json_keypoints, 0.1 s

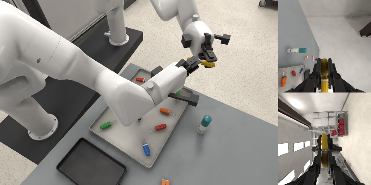R 565 -12 1045, 45 89 9, -1 11 -99, 17. L 608 39 1048, 57 -82 0, -1 0 100, 17. Camera 613 -440 1465, -29 51 -81, 89 45 -3
{"right": {"points": [511.7, -118.8, 1034.1, 565.3, -13.9, 1063.3, 564.9, -10.0, 1026.5]}, "left": {"points": [539.9, 137.6, 1047.2, 607.8, 38.7, 1066.3, 608.1, 38.8, 1028.9]}}

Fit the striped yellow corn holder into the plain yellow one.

{"right": {"points": [520.1, -120.1, 1036.7, 575.6, -15.5, 1058.7, 575.7, -13.3, 1038.9]}, "left": {"points": [535.6, 134.4, 1045.0, 601.8, 34.3, 1054.9, 601.9, 34.4, 1034.9]}}
